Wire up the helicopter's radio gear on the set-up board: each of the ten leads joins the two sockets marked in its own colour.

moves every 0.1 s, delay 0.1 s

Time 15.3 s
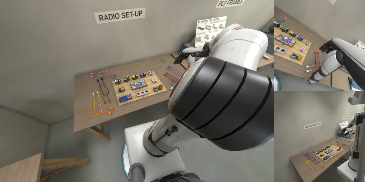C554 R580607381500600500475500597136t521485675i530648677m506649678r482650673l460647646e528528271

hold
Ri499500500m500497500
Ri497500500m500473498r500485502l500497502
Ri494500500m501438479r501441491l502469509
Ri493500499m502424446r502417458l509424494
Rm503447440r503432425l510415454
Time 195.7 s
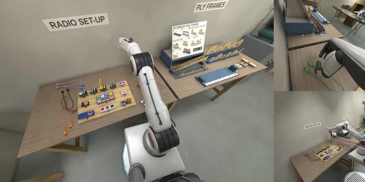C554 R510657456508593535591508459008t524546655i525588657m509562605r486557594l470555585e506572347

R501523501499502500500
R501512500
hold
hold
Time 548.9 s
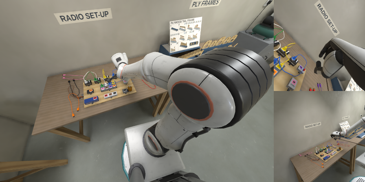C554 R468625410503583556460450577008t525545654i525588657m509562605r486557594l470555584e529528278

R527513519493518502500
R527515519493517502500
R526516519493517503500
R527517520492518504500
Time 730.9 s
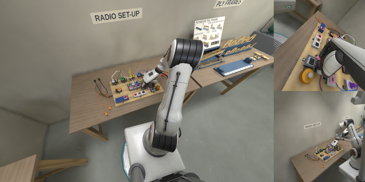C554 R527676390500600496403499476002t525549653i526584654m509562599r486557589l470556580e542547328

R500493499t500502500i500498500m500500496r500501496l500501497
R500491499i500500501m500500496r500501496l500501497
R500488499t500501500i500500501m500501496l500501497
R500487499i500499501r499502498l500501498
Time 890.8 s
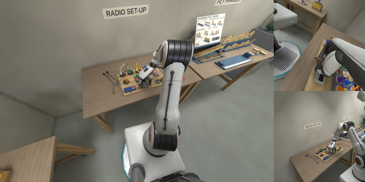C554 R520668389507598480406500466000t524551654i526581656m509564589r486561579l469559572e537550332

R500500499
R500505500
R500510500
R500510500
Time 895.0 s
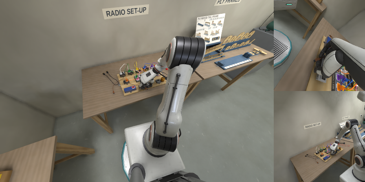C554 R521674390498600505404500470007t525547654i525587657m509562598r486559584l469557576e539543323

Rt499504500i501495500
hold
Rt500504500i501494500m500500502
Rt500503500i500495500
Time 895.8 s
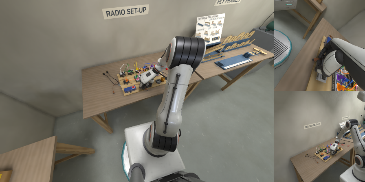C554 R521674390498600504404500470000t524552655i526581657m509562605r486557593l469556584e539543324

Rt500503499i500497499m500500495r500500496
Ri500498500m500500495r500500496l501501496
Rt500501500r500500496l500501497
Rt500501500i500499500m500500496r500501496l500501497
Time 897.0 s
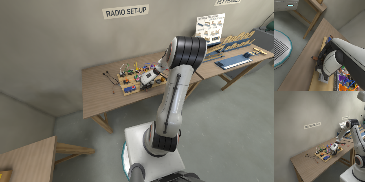C554 R522674388498600504404500470000t524555654i527576655m509563595r486559584l469558577e540543323

hold
Rt500501500i500499500
hold
Rt500499500i500501500
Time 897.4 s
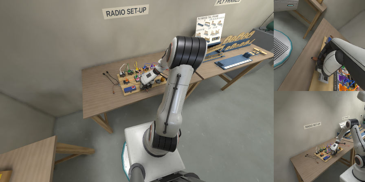C554 R522674387498600504404500470000t524555654i527575656m509563595r486559584l469558577e540543323

hold
Rt500497500i499504500m500500501r500500501l500500501
Rt500493500i499509500m500500503r500500503l500499502
Rt500493501i499510501m500498505r500499506
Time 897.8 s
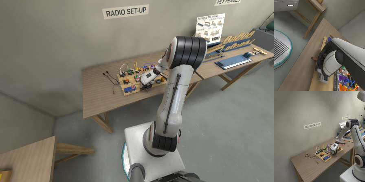C554 R522674388498600504404500470000t524554654i526577656m509563595r486559584l469558577e540543323

Rm500498506r500499507l500500502
Rm500499505r500498504l500500502
Rr500500503l500500502
Rm500501503r500500502l500500502
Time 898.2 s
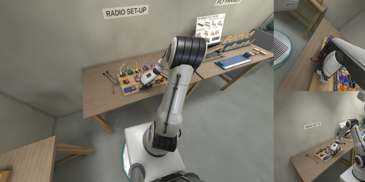C554 R522674388498600504404500470006t524546655i525587657m509561602r486557592l469557580e540543323

Rl501500502
Rm500501502l501500502
hold
Rl500499501
Rt500499500i499502500l500499501
R501500497496495498500
R503501494490489495500l501499501
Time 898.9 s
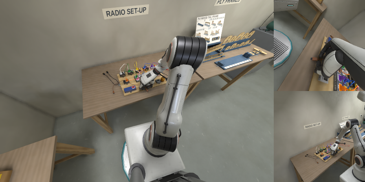C554 R522674387499600504405500470007t524546655i525588657m509562605r486557594l469556583e539543324

R503503493486486493500t500499500
R502505494486486493500
R502506495488488494500
R501506497491491495500
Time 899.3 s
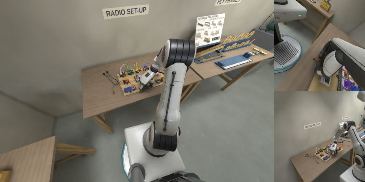C554 R523676384509599486413501451009t524545655i525589657m509562605r486557594l470555584e536551334

R500505498495495497500
R500504498498498499500
hold
hold
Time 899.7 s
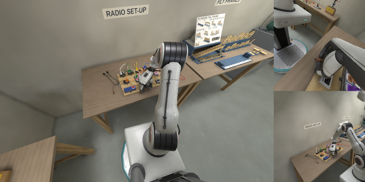C554 R523677384512597480417499445009t524545655i525589657m509562605r486557593l470555584e535554337

R501503497503499501500r500500501
R502503497507498503500
R502502498505499503500
Rr500501501
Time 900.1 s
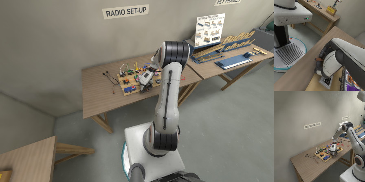C554 R524677383510598486417500444008t525546654i525589657m509562605r486557594l470555584e536552335

R500501499500500500500
Rt499498501r499500500
Rr500500499
hold
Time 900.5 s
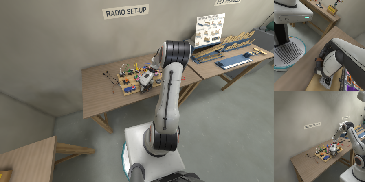C554 R524677383509599487417500444008t525546654i525589657m509562605r486557594l470555584e536551334

Rt499501501i500497500
R501501500t500504501i501495500
R502501500i501495500
R501501500t499504500i501495500
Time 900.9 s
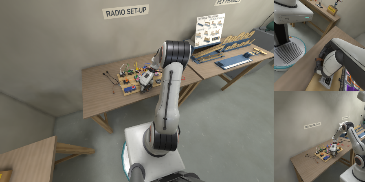C554 R524678384509599487417500444003t525549655i526585657m509562605r486557594l470555584e536551334

Rt499503500i500495500
Ri500498500
Rt499501499i500497498
Rt499504498i501494497m500500496r500500496l500501497
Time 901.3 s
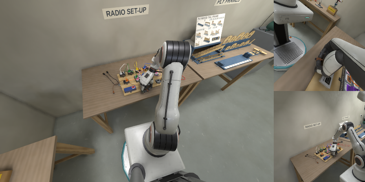C554 R524678384509599487417500444001t526550655i526582658m509562605r486557594l470555584e536551334

R500500499t499506497i501492496l501501496
R500499499m500500495r500500496
R500497499m500500495r500500496l501501496
R501492499t500504498i501495498r500500496
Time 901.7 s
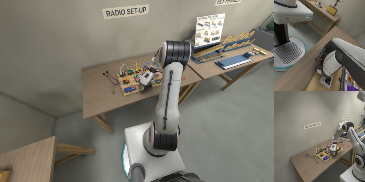C554 R524677383509599487417500444000t525550654i526581656m509562599r486557589l470557580e536551334

R501488498t500502499i501497499m500500496r500500496l500501497
R501485498m500500496r500501496l500501497
R500485497m500501496
R500490499m500501498r499502498
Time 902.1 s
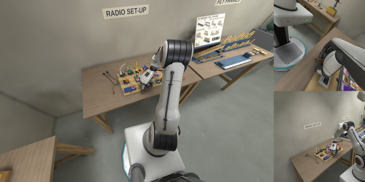C554 R524672383509599487417500444001t524549654i526581657m509562594r486558584l470558576e536549332

hold
hold
Rm500500501
Rt500504499i500496498l500500501
Rt501508497i501493496
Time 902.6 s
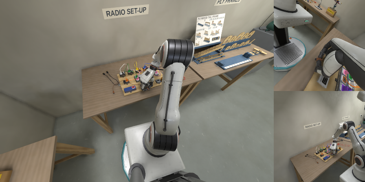C554 R524671383509599487417500444001t524549654i526581657m509563593r486559583l469558575e536548331

R500498498t502511496i502489495m500500499r500501499l500500499
R500493498t501510496m500500497r500501497l501501498
R500487499t501510496i502489495m500501497r500501497l501501497
R500480500501500501500m500501497r500501497
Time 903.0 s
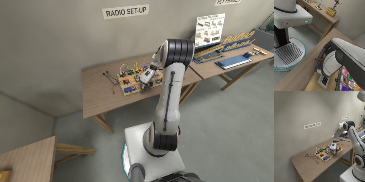C554 R524670383509599487417500444000t525551654i526580657m509563592r486560582l469559575e536548330

R500474499503501502500l500500499
R500471501508503504500
R500472504513505508500
R501478507518506511500
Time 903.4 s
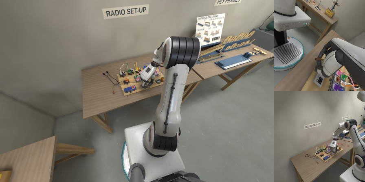C554 R524658384504600496416501446000t525551654i526580657m509564589r486561580l469559573e537540319

R500486508520507513500t502513495i502487493
R500492509521507513500t502511495i502488494m500500499r499501499
R500497509520507512500t501514494i502486492
R499500509519507511500t502516493i503484491
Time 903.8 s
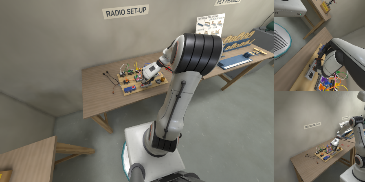C554 R523652390486595527410499456000t525551654i526580657m509564589r486561579l469559573e539534307

R499502508518506511500t502515493i503485491l500500499
R499504508518505511500t502516493i503484491
R499506508517505510500t502515493
R499509507516506509500t501511495i501488494m500500499r500501499l501501500
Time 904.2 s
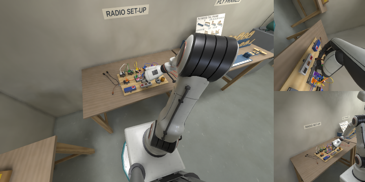C554 R522653396475581553407495464000t525551654i526580657m510564589r485561579l468559572e541533303

R498511507516505509500t502513494i502486493
R498515506515505509500t502516492i503484491m499500500l501500500
R499518505512504507500t503518491i504482489m500500501r500500501
R500517503507502504500t502520490i504480488
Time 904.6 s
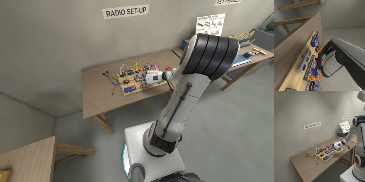C554 R521658400471564571405490470000t525551654i526580657m509564588r485562579l468560572e546536309

R499515501i504481488
R499509500t502515493i503485492m500501499r500501498
Rt501511495i501489494m500501498l500501499
Rt501510496i501490495m500500499r500500499
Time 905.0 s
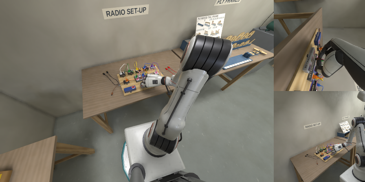C554 R521663401470560574405489470000t525551654i527580656m509564588r486562579l469560572e548539313

Rl501500500
hold
hold
hold
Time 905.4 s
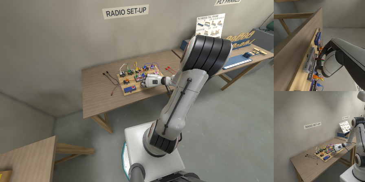C554 R521663401470560574405489470000t525551654i526580657m509564587r486562578l468560571e548539313

Rm500500501r500500501l501500501
hold
hold
R501502500499500501500
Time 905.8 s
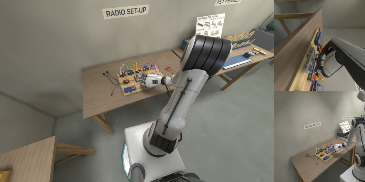C554 R521663401470560574405489470000t525551654i526580657m509564588r486562579l469560572e548539313

R501504502496501502500
R502505502495501502500
R501505501497500502500
R501504501499500502500
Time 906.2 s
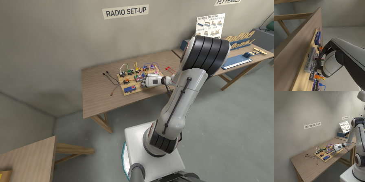C554 R521665402469563571405486472000t525551654i526580657m509564588r486562579l469560572e549540315

R500503500
R500503499
R500503499
R500503499i502489494
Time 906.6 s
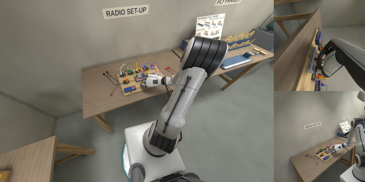C554 R521666402468563571405484472000t524551654i526580657m509564588r486562579l469560572e550541317

Rt502513494i503487492
Rt503515493i503484491
Rt503518491i504482490
Rt503521489i504479488
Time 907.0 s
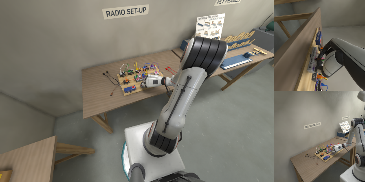C554 R521667402468563571405484472000t524551654i526580656m509564588r486562579l469560572e550542318

R500502499500502500500t504523488i505478487
R499502499501505501500
R499502499500505500500t504522489
R499502500497504499500
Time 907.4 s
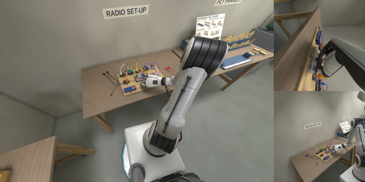C554 R521667402470562572405483475000t524552654i526580656m509564588r486562579l469560572e550541317

R500502500498500501500
R501503499501494504500
R501503499504491504500
R501503499505491500500
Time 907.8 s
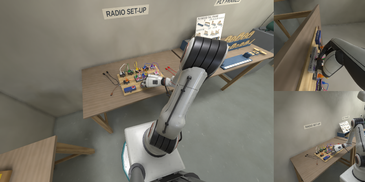C554 R521667402469563571405481475000t524552654i526580656m509564588r486562579l469560572e551542318

R499504499504494496500
R498504500501499494500
R499504500498504497500
R500505500497507501500
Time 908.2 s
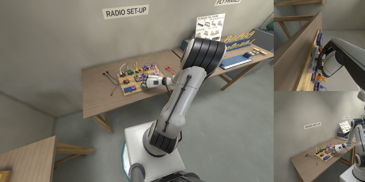C554 R521667402465561571407486466000t523552654i526580656m509564588r486562579l469560572e551543319

R500506500498506503500
R500506500500501502500
R501507500
hold
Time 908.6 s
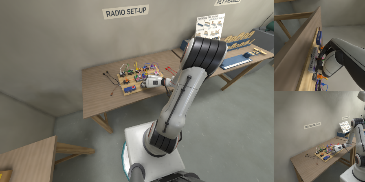C554 R521668402468562572405483472000t522552653i526580656m509564588r486562579l469560572e551542319

R500505500
hold
hold
R500504501500502500500
R500504501500503500500
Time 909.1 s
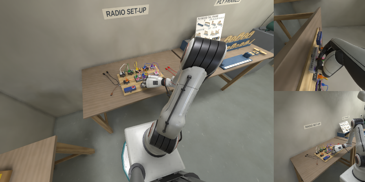C554 R521668402468562572405483472000t522552653i526580656m509564588r486562579l469560572e551542319

R500505501500499500500
R500505501500495500500
R500506501500499500500
R500506501500504500500
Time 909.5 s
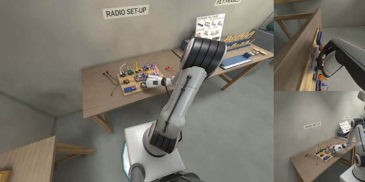C554 R521668402467562571406483470000t522552653i526580656m509564588r486562579l469560572e551543319

R500507501500502500500
R500507501500497500500
R501507501500498500500
R500507501
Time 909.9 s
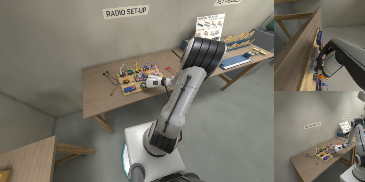C554 R521668402467562571406483471000t522552653i526580656m509564588r486562579l469560572e551543320

R500507501
R500507501501501500500
hold
hold
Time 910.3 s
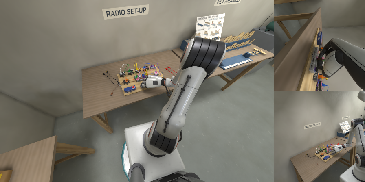C554 R521668402468562572406484472000t522553653i526581656m509564588r486562579l469560572e551543320

R500507501500502500500
R500507501500503500500
R499506502500499500500
R500504503500495500500
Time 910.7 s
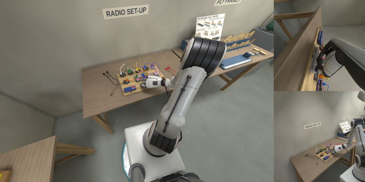C554 R521669402469562572405484474000t522552653i526580656m509564588r486562579l469560572e551543320

R500505502500499500500
R500506502501504500500
R500506502501502500500
R500507502500497501500
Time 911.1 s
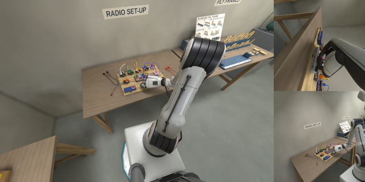C554 R521669403469562572405484473000t522553653i526581656m509564588r486562579l469560572e551543320

hold
R500507502500500500500
R500507502500502500500
hold
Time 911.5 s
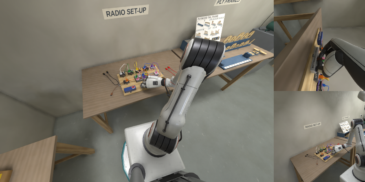C554 R521669403467562571406484471000t522553653i526581656m509564588r486562579l469560572e551543321

hold
Rt506521490m500500501
Rt505515494i503484491m500499504r499499502l501499502
Rt504503499i501497497m499499508r500495505l502497508
Rt503494502i499505500m499497512r500498508l501498508
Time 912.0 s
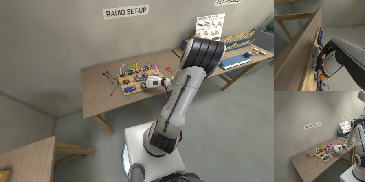C554 R521670403468562572405483472000t521553652i526582655m509563593r486560582l470558575e551543320

Rt503492502i499506501m500499507r500498506l501498509
Rt504491504i499505502
Rt505490505i499504502m500500503r500500503l500499504
Rt505489505i499504502m500500503r500500503
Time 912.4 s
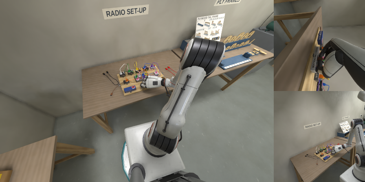C554 R521670403468562572405484472002t521551651i525587656m509562600r486558589l470556584e551543320

Rt506488506m500500503r500500503
R500502499t507488506m500500503r500500503
R500497498t508487507r500499502
R501492497498499498500t508488506i500498500r500499502
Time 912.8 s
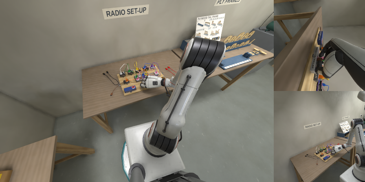C554 R521669402469562572405484472007t522547653i524590657m509561604r486558593l470556585e551543320

R502487496497497495500t507491504i500497499
R501483496497497494500
R501481497497497494500t497504498
R501481496497497493500t495508497i500499500
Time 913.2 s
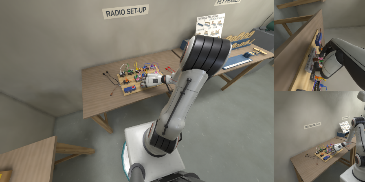C554 R522663400471567568405490470016t530537658i525588657m509561605r486557594l470556585e548539313

R501482496497498493500
R500482496497498493500t498504498
R500483496497497494500t499502499
R501489498
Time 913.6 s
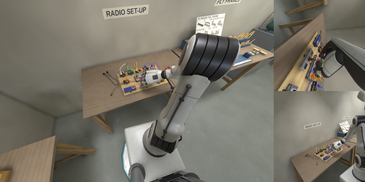C554 R522656399476573564406499466008t525545655i525588657m509561605r486557594l470556585e543534304

R501497500499500499500
R500500500
hold
hold
hold
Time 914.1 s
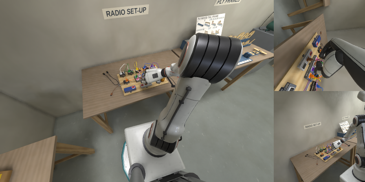C554 R522654398477574563406500465007t524546655i525588657m509561605r486557594l470556585e541533302

Rt500499502i500502503
Rt500491510i497514513
Rt500473521i496536521
Rt499455520i496550515
Rt499451509i500541504
